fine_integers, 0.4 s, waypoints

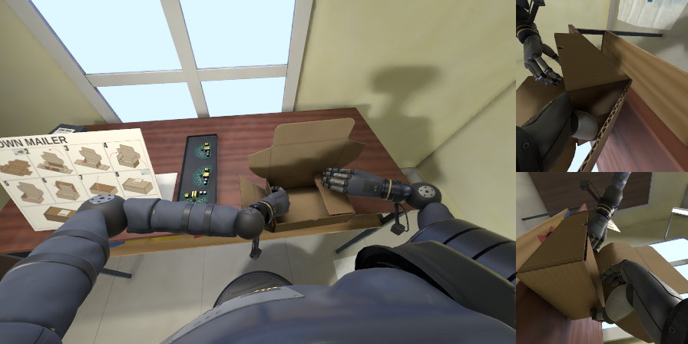R 358 -353 898, 73 19 -66, 12 91 39, 58, tips 13 12 124, 21 85 126, 4 86 125, -12 87 122, -27 88 110. L 387 -147 839, 74 -3 -67, 15 98 12, 0, tips 15 -37 125, 20 -50 125, 3 -48 123, -12 -47 120, -27 -48 108. Base. Head -16 54. Camera 116 -20 1407, 57 -16 -81, -28 -96 0
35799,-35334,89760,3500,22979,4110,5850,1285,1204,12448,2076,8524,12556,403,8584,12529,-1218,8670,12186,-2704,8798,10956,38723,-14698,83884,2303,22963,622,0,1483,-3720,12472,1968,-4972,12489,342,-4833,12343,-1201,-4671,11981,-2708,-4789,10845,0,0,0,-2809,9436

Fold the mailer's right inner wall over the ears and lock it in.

36091,-35220,87686,2675,24121,2160,3737,1570,1949,12411,2061,8007,12572,404,8191,12530,-1217,7940,12185,-2748,8215,10954,38950,-14197,82184,2344,23035,922,0,1943,-7191,10768,1932,-3338,11699,425,-4355,12056,-1195,-4638,11964,-2674,-4753,10903,6,0,-2,-2800,9434
